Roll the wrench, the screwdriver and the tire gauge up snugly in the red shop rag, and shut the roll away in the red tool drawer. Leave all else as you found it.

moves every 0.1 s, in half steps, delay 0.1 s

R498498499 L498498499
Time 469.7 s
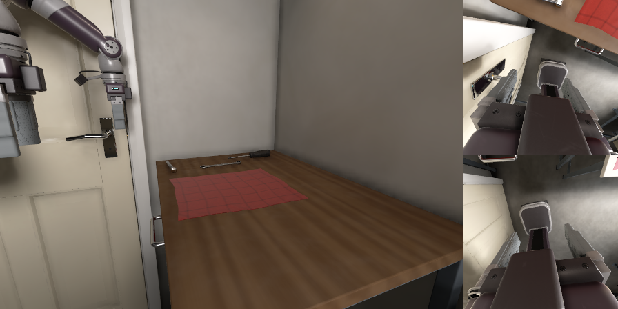C514 R414519337500600500546500411094e374419300 L407522433500600500546500411094e357431398

R498492499 L498492499
R498480499e500482500 L498478499e500482500
R499462497e500464500 L499462497e500464500
R499450497e500454500 L499450497e500454500
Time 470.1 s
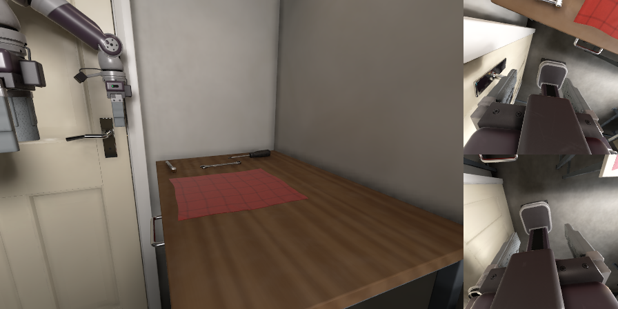C514 R414516337500600500546500411094e374418300 L407519433500600500546500411094e356430398

R498446499e497454496 L497446496e498454499
R498450499e498456499 L498450499e498456499
R498460499e503458504 L498460499e502460501
R499478497e508466506 L498476499e505468503
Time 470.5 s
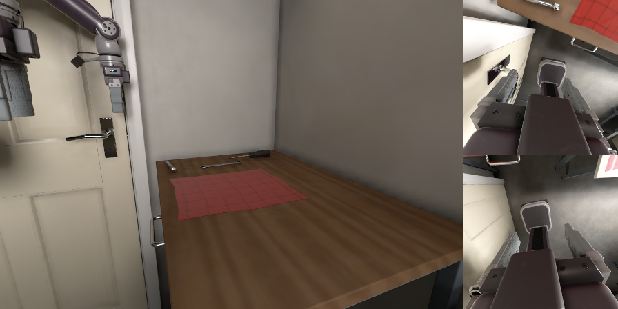C514 R414505337500600500546500411094e373408299 L407509433500600500546500411094e356420398

hold
hold
hold
R496496498
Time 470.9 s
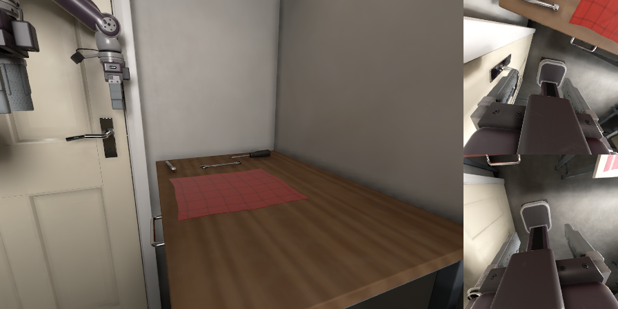C514 R415504337500600500546500411094e375404300 L407507433500600500546500411094e357416399

hold
B502500499
B509501497
B519503494
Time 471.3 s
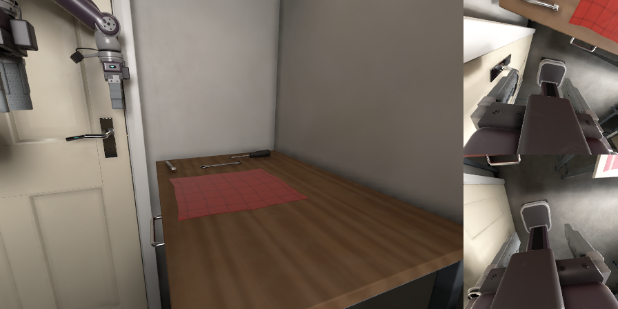C514 R414504337500600500546500411094e374404300 L407507433500600500545500411094e357416399

B530505491
B539506489
B547507486
B554508484
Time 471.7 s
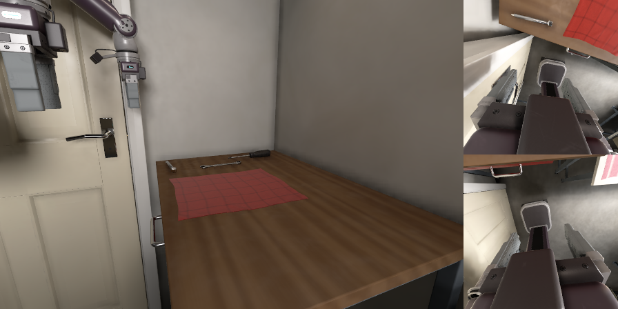C514 R425504343501600500544500410094e383404305 L421507438500600500543500410094e368416405

B560509482
B563509481
B565509480
B566509480
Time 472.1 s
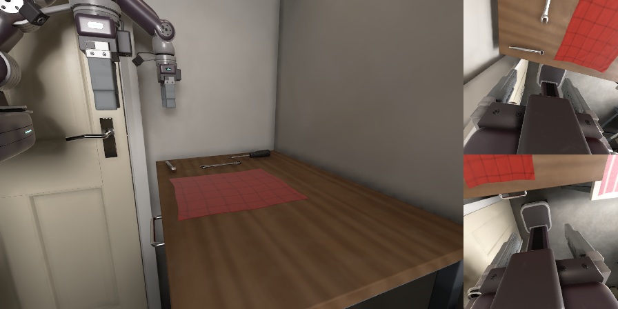C514 R447504352500600500539500408094e402404317 L448507448500600500538500408094e392416417

B565510480
B562509481
B557508483
B551507485
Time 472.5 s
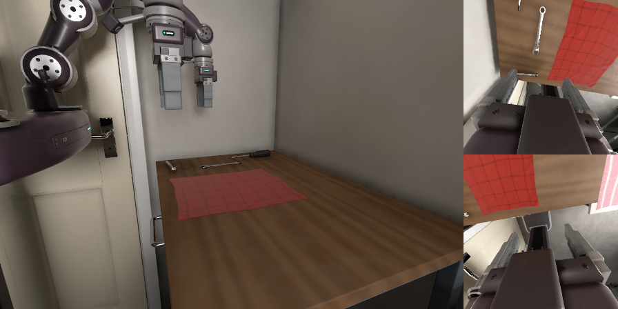C514 R471504361500600500533500406094e424404328 L477507457500600500533500406094e419416428

B544507487
B536506489
B526504492
B515502495
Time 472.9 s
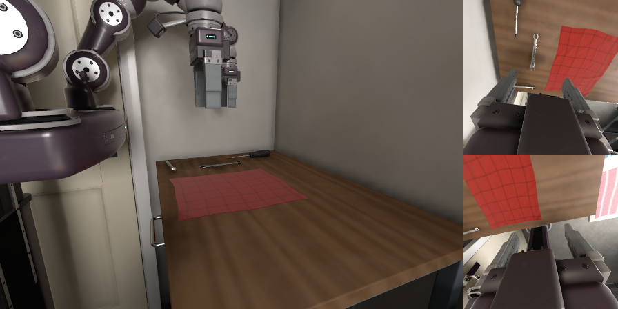C514 R487504366500600500530500405094e439404335 L496507461500600500529500404094e438416436

hold
hold
hold
hold
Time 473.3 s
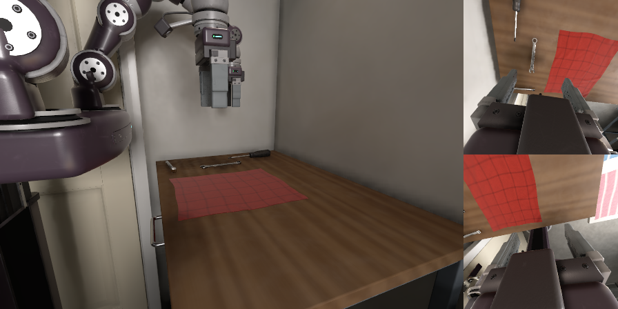C514 R488504366500600500530500404094e442404337 L498507461500600500529500404094e442416437

hold
hold
hold
hold
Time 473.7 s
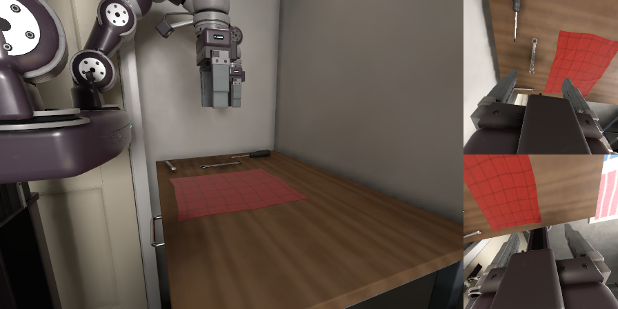C514 R489504367500600500530500404094e443404337 L499507462500600500529500404094e443416437

R492510494500488500460 L490524502500500500460
R491524491500474500460 L486556507500498500460
R490534489500466500469 L480586510500496500465
R490536489500464500500 L477600511
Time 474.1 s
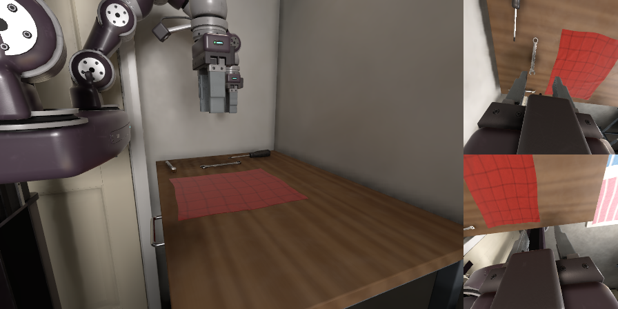C514 R488507366500600500541500409054e443404337 L497515463500600500530500404054e444418438

R488534488500462500500 L472608511501496498500
R486534487500462500500 L472608513501496498500
R488534488501462498500 L472608513501496498500
R489536486500464500500 L474606512501496498500
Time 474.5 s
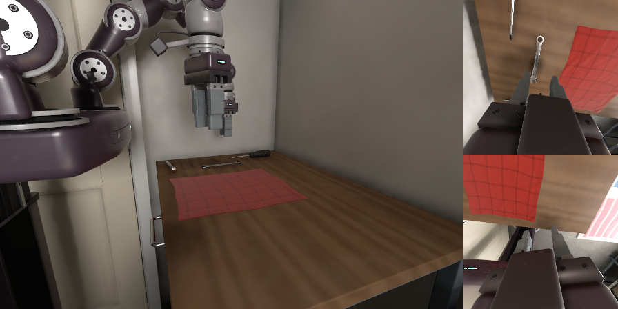C514 R486515363500600500564500423042e446406339 L492537466500600500532500405042e451426444

R489534486500464500500 L480596508
R488534488500464500500 L488582506
R488534488500462500500 L492566503
R488536488500462500500 L496554500
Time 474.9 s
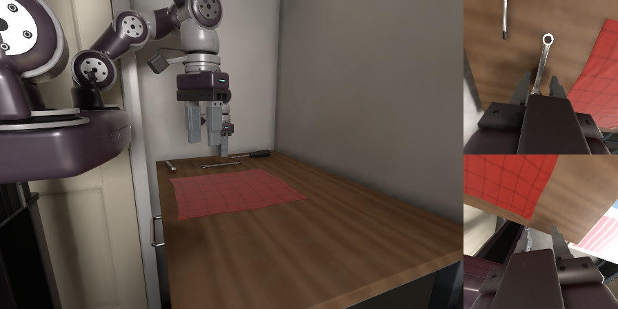C514 R484523361500600500582500443042e450407341 L488557467500600500534500406042e457438450

R488534488501462498500 L498536499
R488534488501464498500 L499522497
R487534485500464500500 L498512499
R489536486500464500500 L498512499
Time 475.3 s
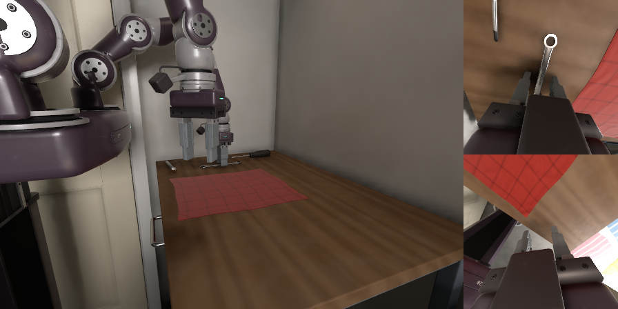C514 R482531359500600500594500467042e454410343 L488564467500600500534500406042e460445452

R488536488500462500500 L498514499
R490534489500462500500 L499512497
R490534489500462500500 L499512497
R490534489500464500500
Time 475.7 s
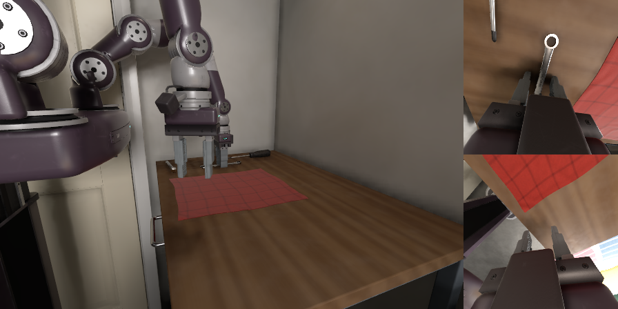C514 R480538356500600500600500494042e460414346 L488566468501600500534500406041e461446453

R490534489501464498500
R490534489500464500500 L499512497500498500500
R492532489500466500500e515526505 Le506510501
R494526490500470500500e507524499 Le505508503
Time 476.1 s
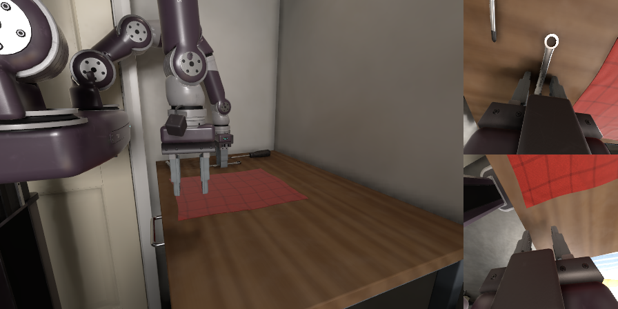C514 R478546354500600500598500521042e466419348 L488566468500600500534500406041e461446453

R496516494500482500500
hold
hold
hold
L498504499
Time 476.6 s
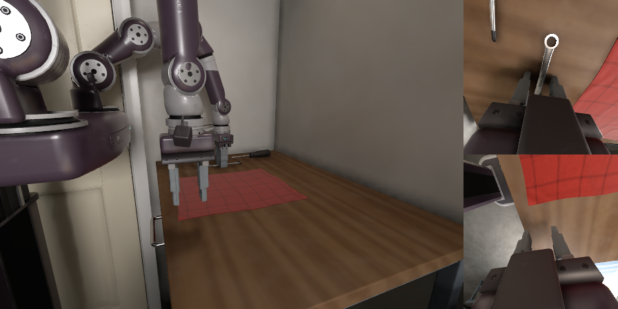C514 R477549353500600500595500531042e467423348 L488566468500600500534500406041e461446453

L499496497
R498498499 L499494497
hold
R496498498
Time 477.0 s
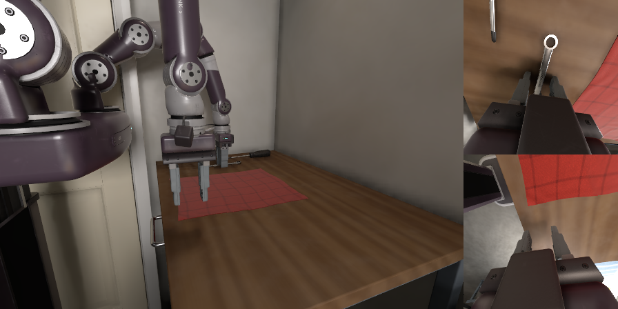C514 R477549353500600500595500531042e467423348 L489565467500600500534500406042e461446452

hold
L498498499500500500460
L498500499500500500460
L498500499500500500473
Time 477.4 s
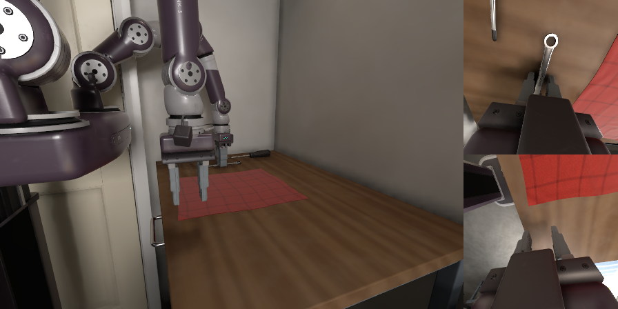C514 R477549353500600500595500531042e467423348 L488565467500600500534500406014e461445452

hold
L498494499
L498472499
L500448496500504500500
L500438482500514500500
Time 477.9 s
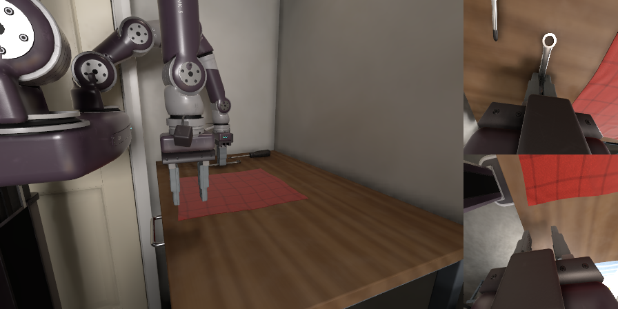C514 R477549353500600500595500531042e467423348 L488563467500600500534500406012e460444452

L502442468500524500500
L504462455500532500500
L505482452500538500500
L505496452500540500500
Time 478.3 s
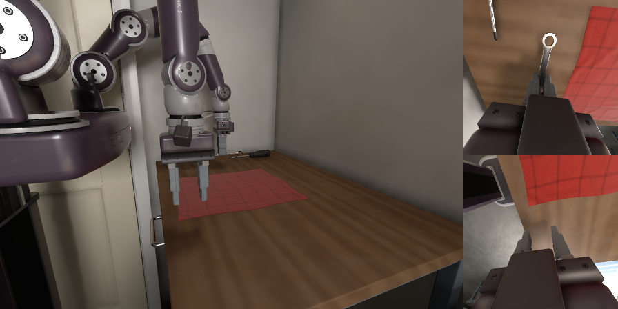C514 R477549353500600500595500531042e467423348 L489553462500600500519500402012e457435446

L504498451500538500500
L504498451500538500500
L504498451500538500500
L504498451497538501500
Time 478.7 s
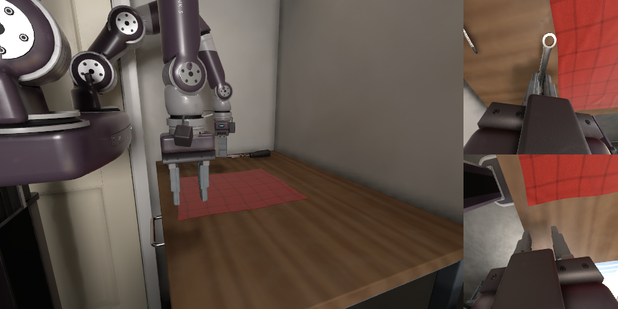C514 R477549353500600500595500531042e467423348 L490552452500600501491501400012e458434440

L504498451497538501500
L504498451500538500500
L504498451500538500500
L504496451500538500500
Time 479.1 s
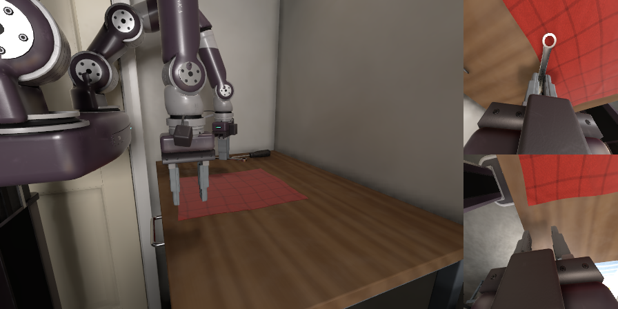C514 R477549353500600500595500531042e467423348 L491552442500600500464500407012e459433434

L505496452498538499500
L505498452498538499500
L503498453500538500500
L503498453500538500500
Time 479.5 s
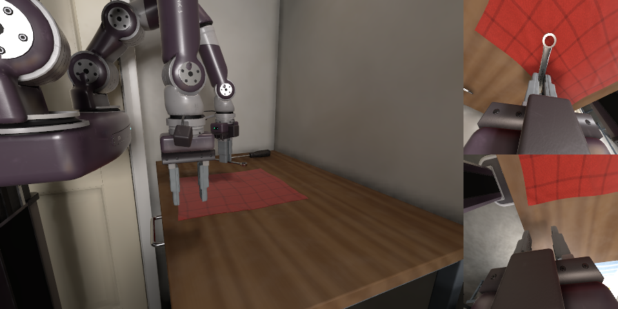C514 R477549353500600500595500531042e467423348 L493552432500600500440500420012e460433427

L504498451500536500500
L504498451500536500500
L503498453498538499500
L505500453498538499500
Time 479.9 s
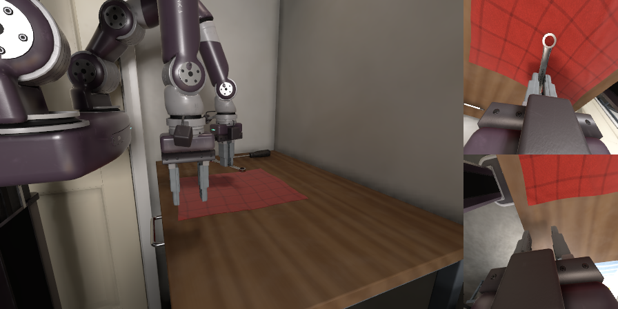C514 R477549353500600500595500531042e467423348 L494552421500600501420500439012e461433420

L505504453500538500500
L505520458500534500500
L500538467498526499500
L500548482498514499500
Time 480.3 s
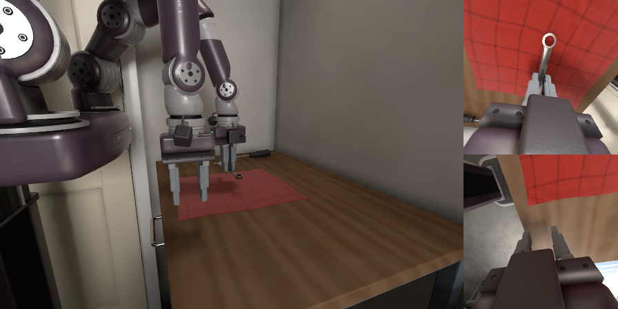C514 R477549353500600500595500531042e467423348 L495554412500600501407500463012e463435414

L499546493
L498536499
L497522501
L497508501
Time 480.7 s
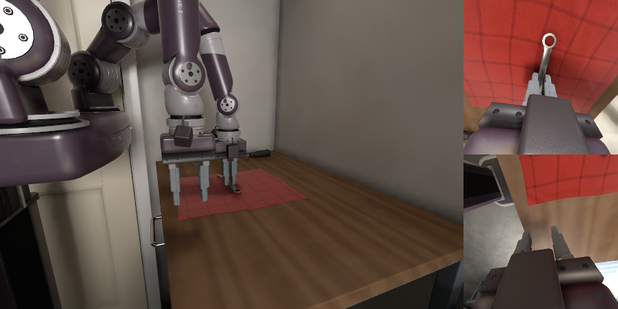C514 R477549353500600500595500531042e467423348 L495563409500600500405500469012e467442412

L497502501
hold
hold
hold
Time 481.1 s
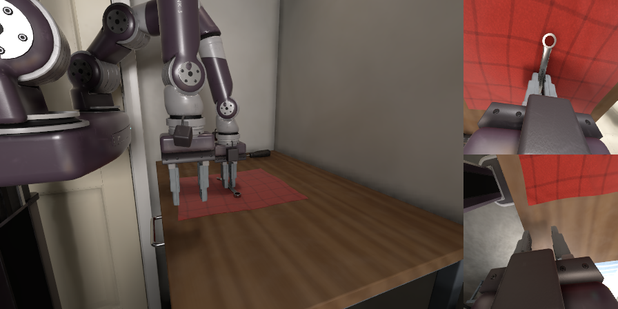C514 R477549353500600500595500531042e467423348 L495565409500600500405500469012e468443412

hold
L497496501
hold
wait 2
L498498499500500500511
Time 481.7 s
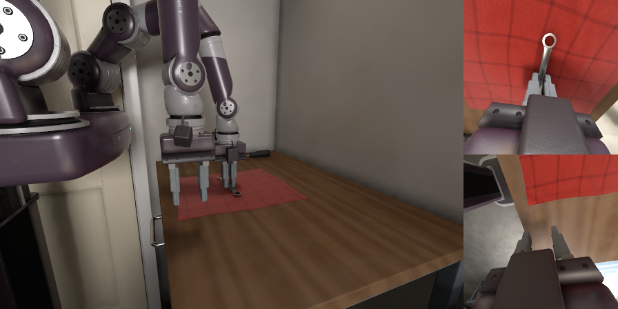C514 R477549353500600500595500531042e467423348 L495565410500600500405500469012e468443413

hold
hold
hold
L497484501
L496456500
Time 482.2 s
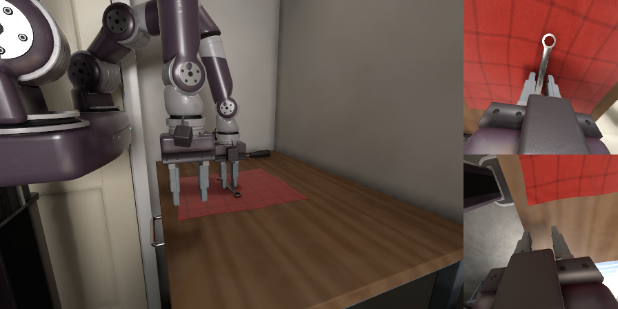C514 R477549353500600500595500531042e467423348 L495565409500600500405500469023e468443412

L499436511501494498539
L510430531501484498500
L519444553499474497500
L526472570499468497500
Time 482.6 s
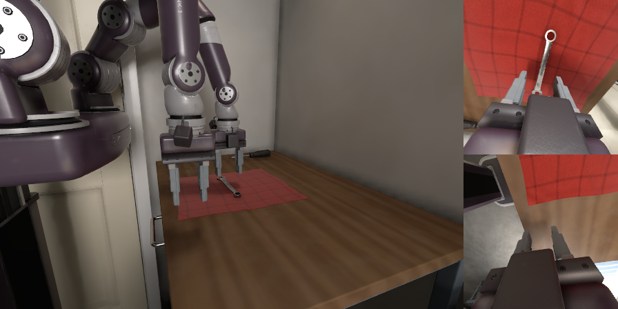C514 R477549353500600500595500531042e467423348 L496554412501600500407501464063e462435415

L529494578500464496500
L528500580500462496500
L529500578500462496500
L529500578501462494500
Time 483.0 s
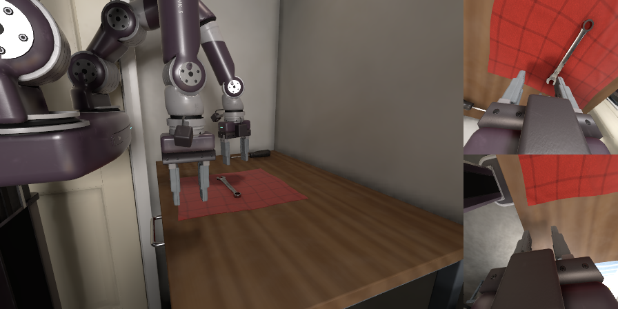C514 R477549353500600500595500531042e467423348 L502550428504600500419503442062e462434424

L528500580501460494500
L528500580501460494500
L528500580500462496500
L529500578500462496500
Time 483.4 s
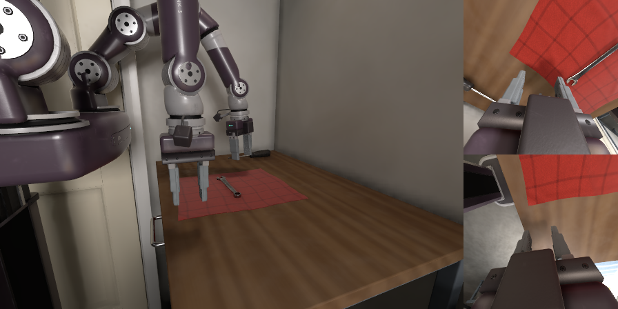C514 R477549353500600500595500531042e467423348 L508551444507600501438505422062e463437434

L529500578501462494500
L529500578501462494500
L528500580501462494500
L528500580501462494500
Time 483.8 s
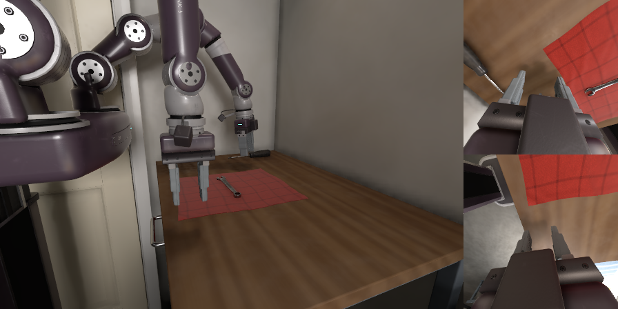C514 R477549353500600500595500531042e467423348 L514551461510599502462506408062e464442443

L528500580500462496500
L529500578500462496500
L529500578501462494500
L529500578501462494500
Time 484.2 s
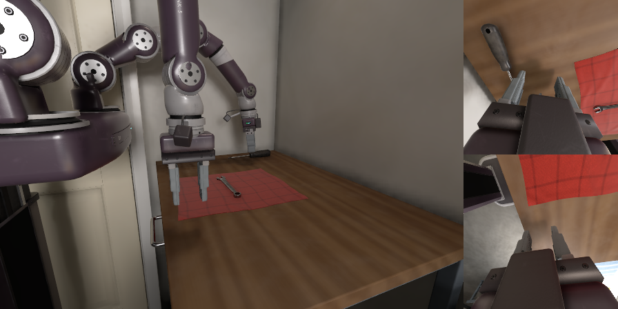C514 R477549353500600500595500531042e467423348 L520551478512599505489506401062e465450451

L527500577501462494500
L529502578501462494500
L525510568501468494500
L516524545500478496500
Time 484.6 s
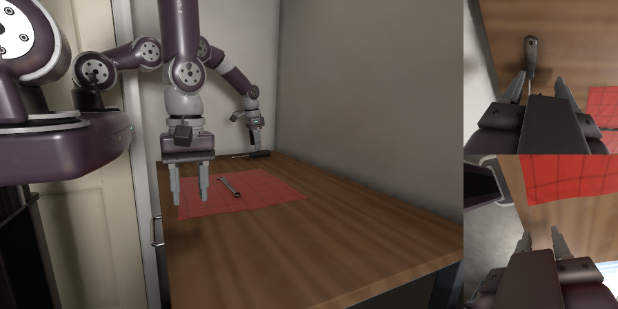C514 R477549353500600500595500531042e467423348 L527552494514599508517505402062e466461459

L508532524501488498500
L503532508
L500528500
L499528497501500498500
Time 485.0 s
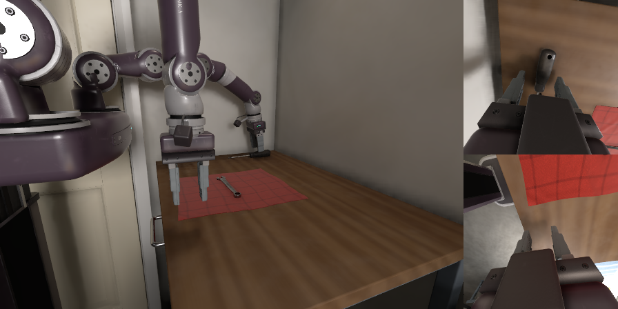C514 R477549353500600500595500531042e467423348 L529558501514599509528505404062e467473462

L499520497
L499510497
hold
hold
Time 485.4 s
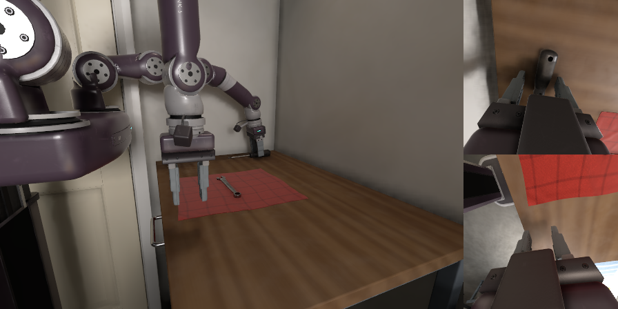C514 R477549353500600500595500531042e467423348 L529562501515598509528505404062e467476462

hold
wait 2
L497496496
hold
hold
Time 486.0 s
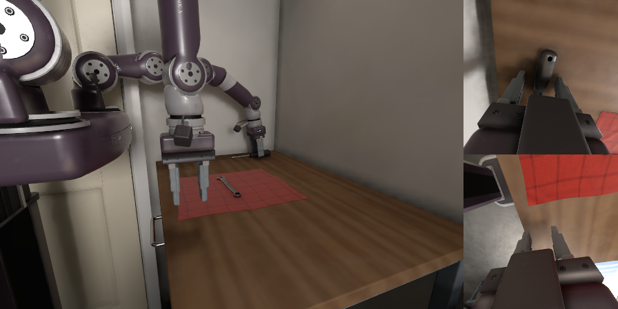C514 R477549353500600500595500531042e467423348 L529562501515598509528505404062e467476462

hold
L499500497
L499502497
hold
hold
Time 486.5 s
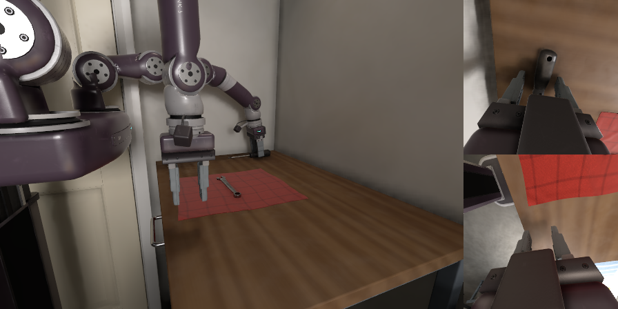C514 R477549353500600500595500531042e467423348 L529563501515598509528505404062e468476462

L498498499500500500460
L498498499500500500460
L496498498500500500460
L496496498500500500490
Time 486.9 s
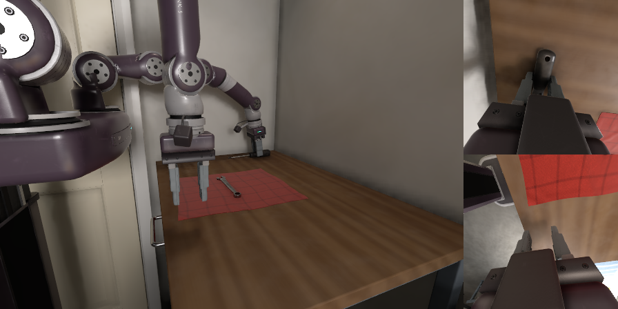C514 R477549353500600500595500531042e467423348 L530563501515598509528505404031e468477462

L495494497500500500490
L488474492500500500490
L481450484
L472436467500506500500
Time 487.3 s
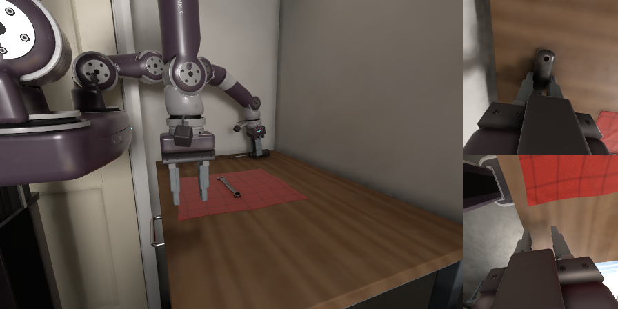C514 R477549353500600500595500531042e467423348 L529561500515598509528505404031e467473462

L464438450500514500500
L465458430499524502500
L467480416498532504500
L471496408498538504500
